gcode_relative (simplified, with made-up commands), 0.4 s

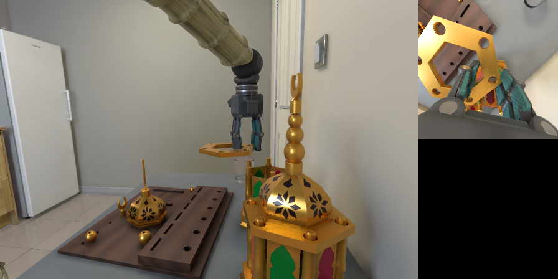R 919 -84 211, 0 0 -100, 100 -8 0, 46. Base. Camera 637 -674 334, 27 95 -16, 96 -28 -3

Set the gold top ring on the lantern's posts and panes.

G91 G1 X69.3 Y-54.6 Z10.4 A0.0 B-0.1 C5.8 S38.9
